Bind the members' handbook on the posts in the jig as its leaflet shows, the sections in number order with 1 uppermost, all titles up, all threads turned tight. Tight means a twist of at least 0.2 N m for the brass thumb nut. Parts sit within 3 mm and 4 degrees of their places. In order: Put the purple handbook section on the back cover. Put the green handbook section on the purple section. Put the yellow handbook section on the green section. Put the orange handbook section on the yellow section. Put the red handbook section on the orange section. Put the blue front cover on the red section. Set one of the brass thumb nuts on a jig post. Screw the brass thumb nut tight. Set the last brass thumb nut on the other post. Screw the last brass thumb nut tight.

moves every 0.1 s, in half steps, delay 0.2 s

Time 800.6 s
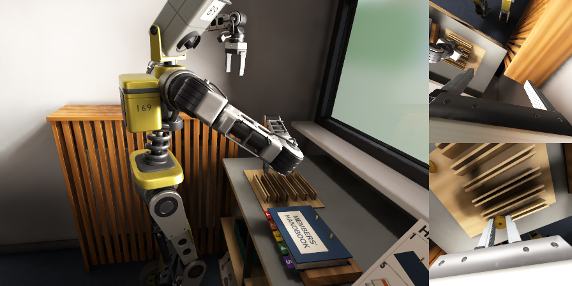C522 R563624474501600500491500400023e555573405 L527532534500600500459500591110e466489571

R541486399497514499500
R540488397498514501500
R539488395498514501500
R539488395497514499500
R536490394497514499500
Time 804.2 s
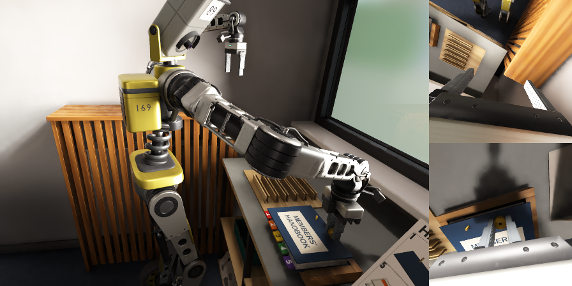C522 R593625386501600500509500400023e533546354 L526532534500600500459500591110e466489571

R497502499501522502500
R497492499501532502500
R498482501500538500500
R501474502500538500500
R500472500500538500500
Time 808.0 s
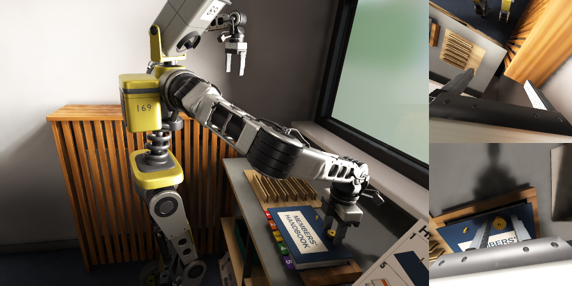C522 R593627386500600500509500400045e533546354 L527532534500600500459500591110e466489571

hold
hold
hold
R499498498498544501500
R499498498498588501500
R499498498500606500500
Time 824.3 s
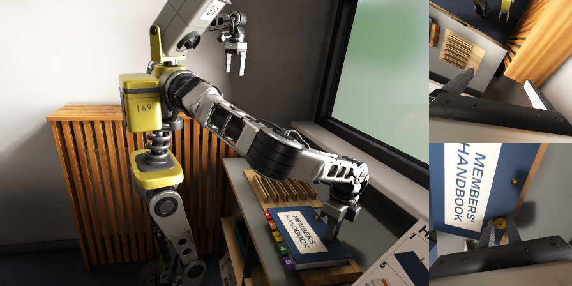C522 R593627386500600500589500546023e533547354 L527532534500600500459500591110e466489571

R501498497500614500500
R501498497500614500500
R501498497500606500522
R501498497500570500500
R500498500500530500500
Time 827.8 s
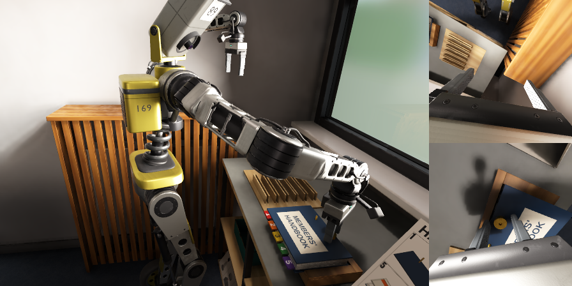C522 R593627386500600500435500424045e533546354 L527532534500600500459500591110e466489571

R500500500500388500500
R500500500500394500460
R500500500500430500460
R500500500500470500466
R501500497500492500500
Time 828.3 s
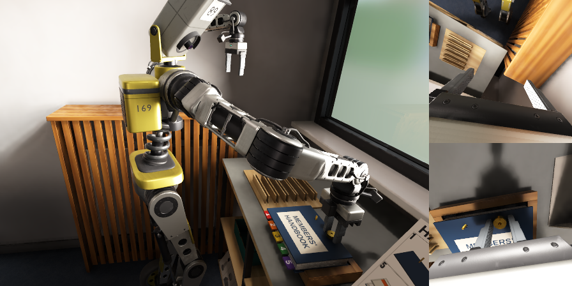C522 R593627386500600500530500405024e533547354 L527532534500600500459500591110e466489571

hold
hold
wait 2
R499500498500546500500
R501500497500592500500
R501500497500612500500
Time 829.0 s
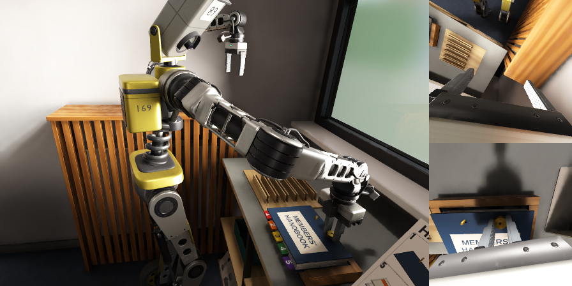C522 R593627386500600500534500406023e533547354 L527532534500600500459500591110e466489571

R501500497500614500500
R501500497500614500500
R499500498500614500500
R499500498500614500500
R501500497500614500500
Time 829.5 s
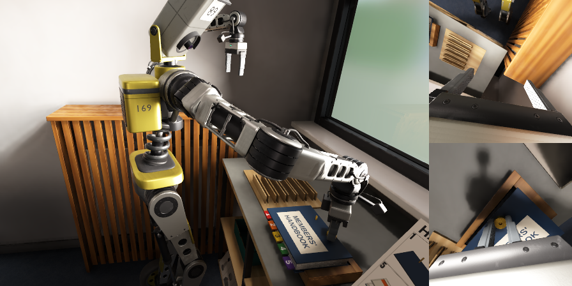C522 R593627386500600500436500423023e533547354 L527532534500600500459500591110e466489571

R501500497500614500500e503494501
R501500497500614500500
R501500497500614500500
R499500498500614500500
R499500498500614500500
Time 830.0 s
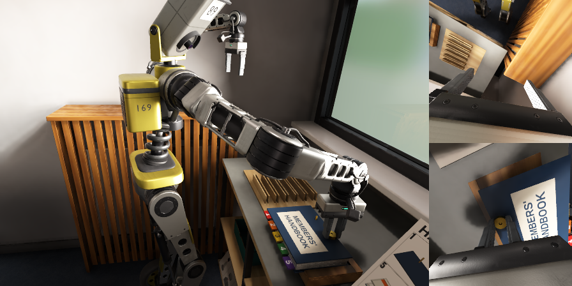C522 R593627386500600500400500507023e533546354 L527532534500600500459500591110e466489571

R501500497500612500500
R501500497500612500500
R501498497500612500500
R501498497500614500500
R501498497500614500500
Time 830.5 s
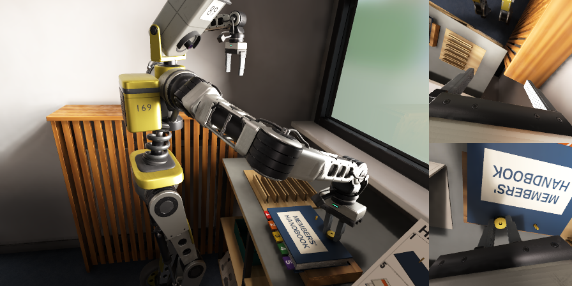C522 R593627386500600500456500590023e533547354 L527532534500600500459500591110e466489571

R501498497500612500500
R501498497500612500500
R501498497500614500500
R501498497500614500500
R501498497500612500500
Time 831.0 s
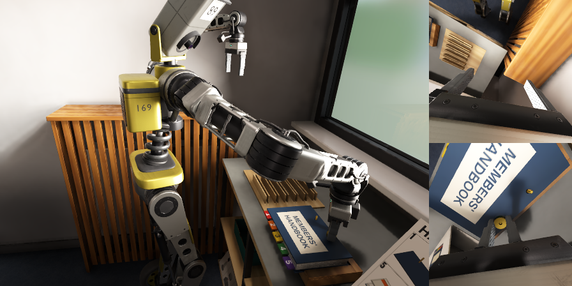C522 R593627386500600500563500578023e533548354 L527532534500600500459500591110e466489571

R501498497500612500500
R501498497500612500500e502492499
R501498497500614500500
R501498497500614500500
R501498497500606500522
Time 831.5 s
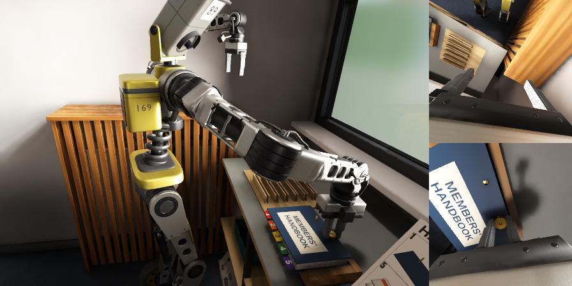C522 R593627386500600500600500495023e533547354 L527532534500600500459500591110e466489571

R501498497500570500500
R501498497500530500500
R501498497500508500500
hold
R500498500500500500500
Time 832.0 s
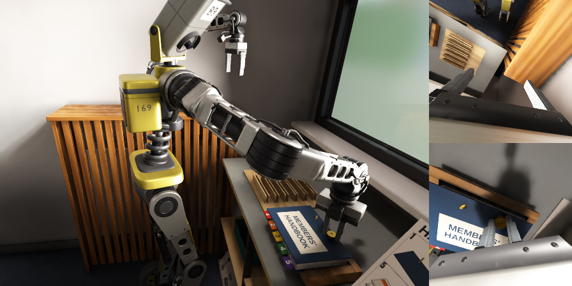C522 R593627386500600500570500429028e533547354 L527532534500600500459500591110e466489571

hold
hold
hold
R498502501500454500500
R498502501500410500500
R500500500500392500500
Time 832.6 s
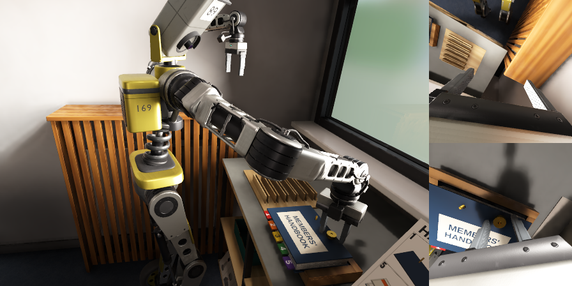C522 R593627386500600500570500429045e533547354 L527532534500600500459500591110e466489571

R500500500500392500500
R500500500500392500500
R500500500500392500500
R500500500500392500500
R500500500500390500500
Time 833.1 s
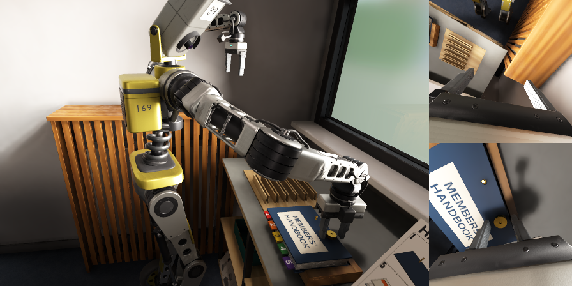C522 R593627386500600500599500513045e533547354 L527532534500600500459500591110e466489571

R500500500500390500500
R500500500500392500500
R500500500500392500500
R500500500500392500500
R500500500500392500500
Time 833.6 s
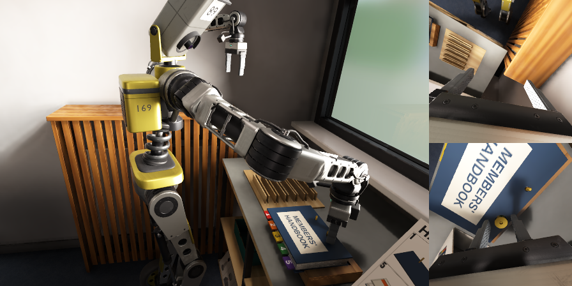C522 R593627386500600500542500591045e533547354 L527532534500600500459500591110e466489571

R500500500500390500500
R500500500500390500500
R500500500500392500500e503494501
R500500500500392500500
R502498499500392500500
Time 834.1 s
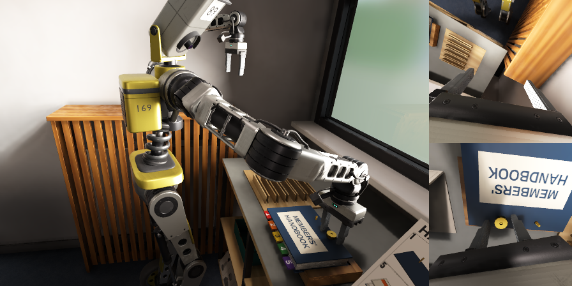C522 R593627386500600500446500584045e533547354 L527532534500600500459500591110e466489571

R500500500500392500500
R500500500500390500500
R500500500500390500500
R500500500500392500500
R500500500500392500500
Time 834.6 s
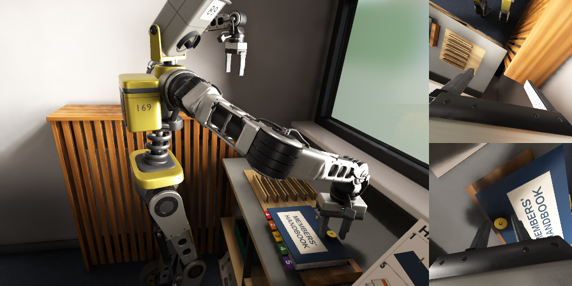C522 R593627386500600500400500499045e533547354 L527532534500600500459500591110e466489571

R500500500500392500500
R500500500502392499500
R500500500502398499460
R500500500500432500460
R500500500500470500469
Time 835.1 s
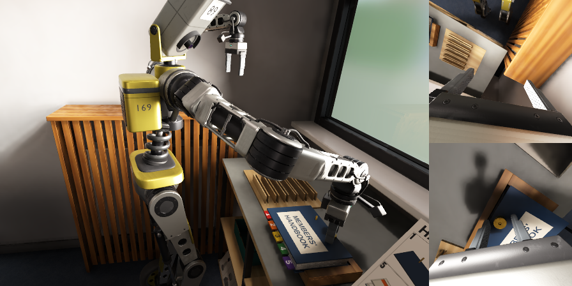C522 R593627386500600500455500411044e533547354 L527532534500600500459500591110e466489571

hold
hold
hold
hold
R499500498498544501500
R499500498498588501500
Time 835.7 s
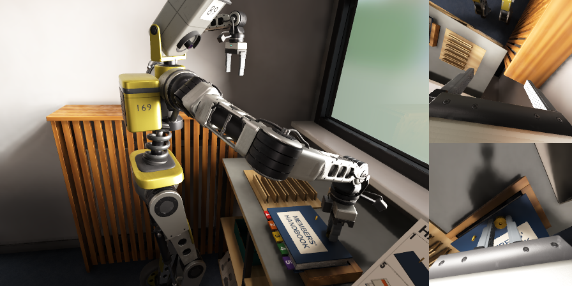C522 R593627386500600501476500403025e533547354 L527532534500600500459500591110e466489571

R499500498500604500500
R499500498498606501500
R499500498498606501500e505494502
R499500498500606500500
R500500500500606500500
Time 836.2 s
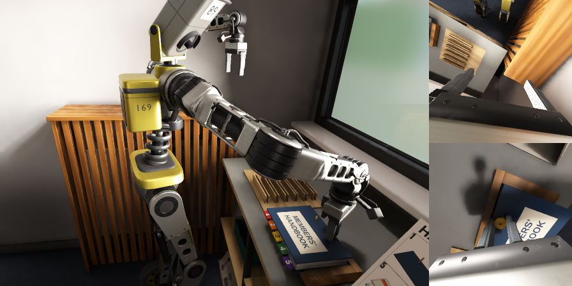C522 R593627386500600500419500441025e533547354 L527532534500600500459500591110e466489571

R500500500500606500500
R500500500500606500500
R500500500500606500500
R502500499500606500500
R502500499500606500500
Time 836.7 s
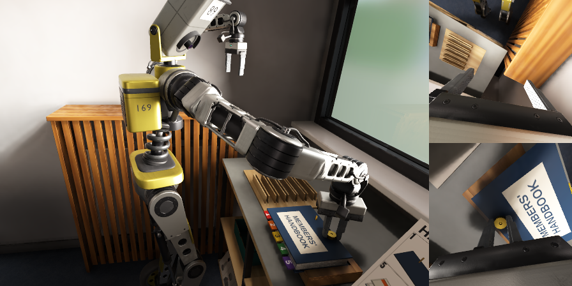C522 R593627386500600500410500544025e533546354 L527532534500600500459500591110e466489571

R502500499500606500500
R502500499500606500500
R502500499500606500500
R502500499500606500500
R501500497500608500500
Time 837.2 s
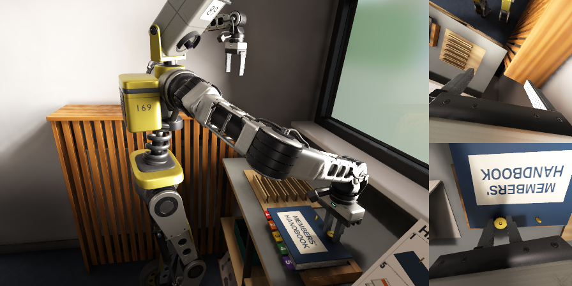C522 R593627386500600500486500599025e533547354 L527532534500600500459500591110e466489571

R503500496500608500500
R503500496500608500500
R501500497500608500500
R499500498500606500500
R500500500500602500500
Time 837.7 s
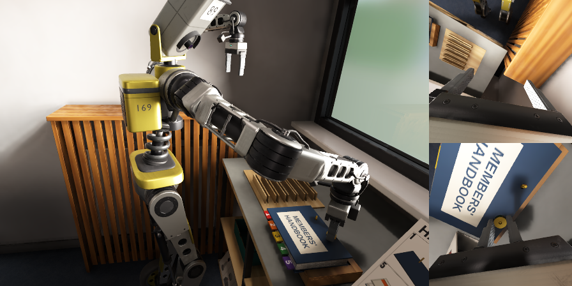C522 R593627386500600500574500567025e533548354 L527532534500600500459500591110e466489571

R500500500500586500500
R500500500500564500500
R500500500500536500500
hold
R501500502500504500500
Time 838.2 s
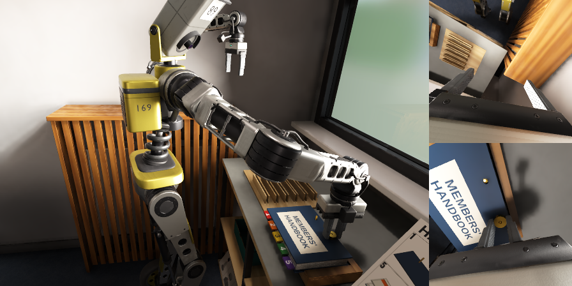C522 R593627386500600500600500499025e533548354 L527532534500600500459500591110e466489571

hold
R501500502500502500520
hold
R500498500
hold
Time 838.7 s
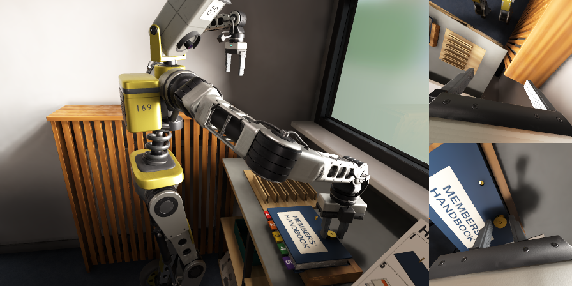C522 R593627386500600500600500496045e533548354 L527532534500600500459500591110e466489571

R500496500
R500482500
R501464502
R507460510500492500500
R515464522498484501500e510498506
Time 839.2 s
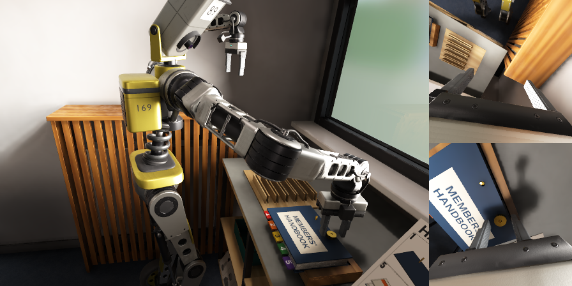C522 R593623386500600500600500496045e532546354 L527532534500600500459500591110e466489571

R521472534498476501500
R522478543498470501500
R523486549501466502500
R524492555500464500500
R522496560500462500500
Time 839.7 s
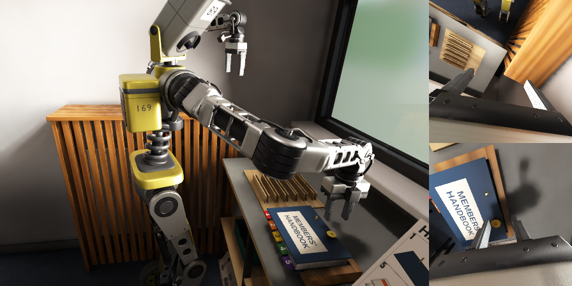C522 R597616394499600499599501516045e536548357 L527532534500600500459500591110e466489571

R519500564500462500500
R517506565502462499500
R514510567502460499500
R511510570502460499500
R509510571502462499500
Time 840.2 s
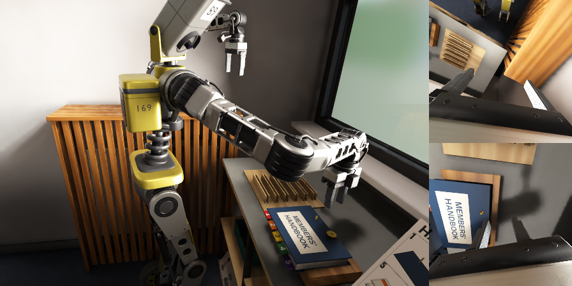C522 R603616411500600500587501549045e545555367 L527532534500600500459500591110e466489571

R507514572502462499500
R507516572502462499500
R504516573500460500500
R501516572499460498500e523508549
R502516574502462499500
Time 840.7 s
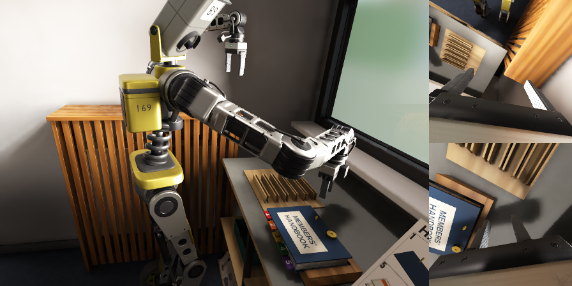C522 R605620432500600500561500580045e553561382 L527532534500600500459500591110e466489571

R503516572502462499500
R503516572502462499500
R504516569499462498500
R506518568499462498500
R508518565500462500500
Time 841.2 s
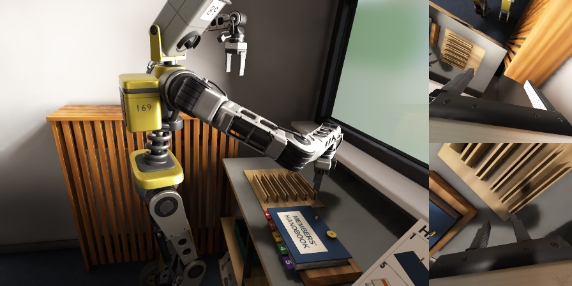C522 R605624451500600501528499596045e558564397 L527532534500600500459500591110e466489571

R509518557500464500500
R511514552499468498500
R511514541499472498500
R511510532500478500500
R509506518500488500500
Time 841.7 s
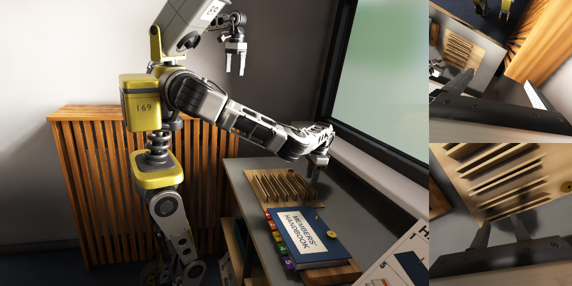C522 R607628465500600500499500600045e560565410 L527532534500600500459500591110e466489571

R503502505500496500500
hold
hold
B500500501
B500500510
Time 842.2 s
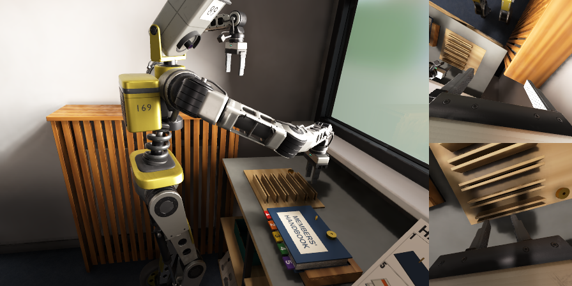C522 R609629468500600500491500600045e560564416 L527532534500600500459500591110e466489571

B500500527
R500500504 B500500544
L497500503 B500500556
B500500561
B500500559
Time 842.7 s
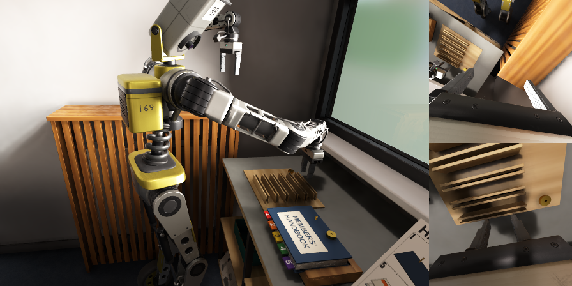C522 R607629486500600500480500598045e565565428 L518532541500600500448500586110e453489571

R500500500 B500500550
B500500535
B500500516
R501500496 L504500497
hold
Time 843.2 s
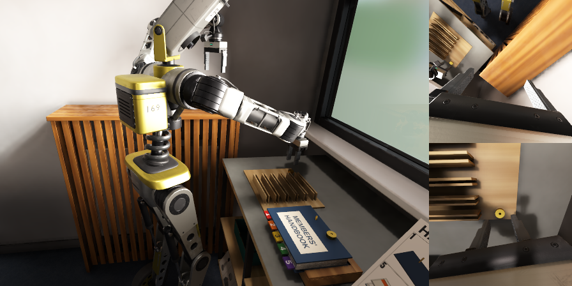C522 R601629510500600500465500594045e568564445 L504532550500600500436500576110e437489570

hold
hold
R500518500500488500500
R502534498500478500500
R502542498500470500500
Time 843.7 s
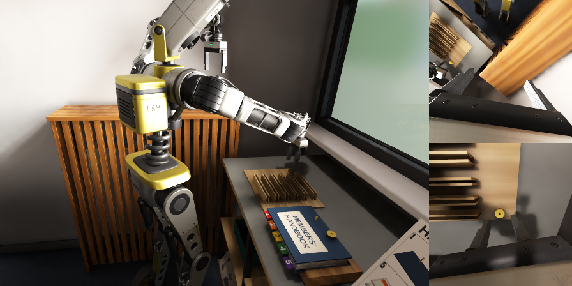C522 R601631509500600500462500593045e568565445 L505532550500600500436500577110e436489569

R502542500500464500500
R500540500500462500500
R500536502500462500500
R500526500500464500500
R500516500500466500500
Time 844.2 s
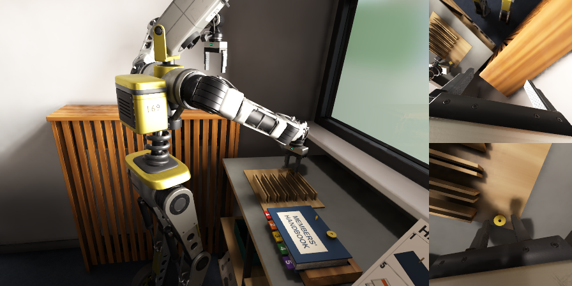C522 R601641509500600500437500578045e566568448 L505532550500600500436500577110e436489569

R500506500500478498500
R500502500
hold
R502500500500500500460
R502500500500500500460
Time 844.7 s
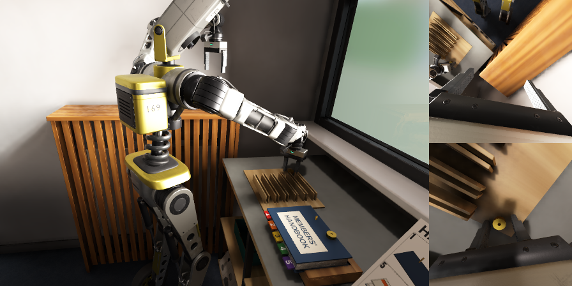C522 R601644509500600500423500564045e565569450 L505532550500600500436500577110e436489569

R500500500502500500470
hold
R500500500
hold
hold
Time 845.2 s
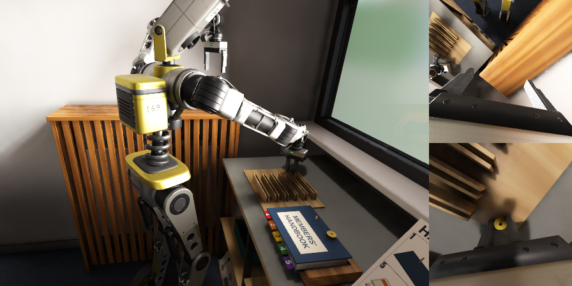C522 R601644509500600500423500564025e565569449 L505532550500600500436500577110e436489569

R500480500
R500460498
R505442483498492500500
R510438464498480500500
R512440441498470500500e526472427
R513450421498466500500e524472415
